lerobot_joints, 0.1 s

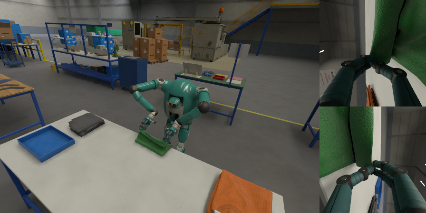R joints 96 46 -119 124 -7 -90 131, 524 -129 105, 95 5 -29, 29 2 96, 0, tips 0 -6 141, 12 8 145, -12 8 146. L joints 101 43 -125 120 -4 -87 137, 545 125 105, 96 -5 -28, -28 2 -96, 0, tips 0 2 141, 12 0 142, -12 -10 147. Torso joints 469. Base. Camera 1433 555 909, -78 -44 -45, -51 86 5
{"right_j1.pos": 95.8, "right_j2.pos": 46.1, "right_j3.pos": -119.5, "right_j4.pos": 124.2, "right_j5.pos": -6.7, "right_j6.pos": -90.4, "right_j7.pos": 131.1, "right_grip.pos": 0, "right_thumb_x.pos": 0.0, "right_thumb_y.pos": -5.7, "right_thumb_z.pos": 141.3, "right_index_x.pos": 11.5, "right_index_y.pos": 7.5, "right_index_z.pos": 145.1, "right_middle_x.pos": -11.5, "right_middle_y.pos": 7.5, "right_middle_z.pos": 145.7, "left_j1.pos": 101.0, "left_j2.pos": 42.7, "left_j3.pos": -124.7, "left_j4.pos": 120.0, "left_j5.pos": -4.1, "left_j6.pos": -87.3, "left_j7.pos": 137.0, "left_grip.pos": 0, "left_thumb_x.pos": 0.0, "left_thumb_y.pos": 1.6, "left_thumb_z.pos": 140.8, "left_index_x.pos": 11.5, "left_index_y.pos": -0.2, "left_index_z.pos": 142.3, "left_middle_x.pos": -11.5, "left_middle_y.pos": -10.4, "left_middle_z.pos": 147.1, "t1.pos": 468.8, "forward.pos": 0.0, "left.pos": 0.0, "turn_left.pos": 0.0}

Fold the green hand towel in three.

{"right_j1.pos": 95.8, "right_j2.pos": 46.1, "right_j3.pos": -119.5, "right_j4.pos": 124.1, "right_j5.pos": -6.7, "right_j6.pos": -90.2, "right_j7.pos": 131.1, "right_grip.pos": 0, "right_thumb_x.pos": 0.0, "right_thumb_y.pos": 14.5, "right_thumb_z.pos": 129.4, "right_index_x.pos": 11.5, "right_index_y.pos": -12.0, "right_index_z.pos": 135.0, "right_middle_x.pos": -11.5, "right_middle_y.pos": -13.4, "right_middle_z.pos": 134.4, "left_j1.pos": 100.9, "left_j2.pos": 42.7, "left_j3.pos": -124.7, "left_j4.pos": 119.8, "left_j5.pos": -4.1, "left_j6.pos": -87.1, "left_j7.pos": 137.0, "left_grip.pos": 0, "left_thumb_x.pos": 0.0, "left_thumb_y.pos": -17.1, "left_thumb_z.pos": 129.1, "left_index_x.pos": 11.5, "left_index_y.pos": 12.1, "left_index_z.pos": 135.4, "left_middle_x.pos": -11.5, "left_middle_y.pos": 14.9, "left_middle_z.pos": 133.5, "t1.pos": 468.9, "forward.pos": 0.0, "left.pos": 0.0, "turn_left.pos": 0.0}
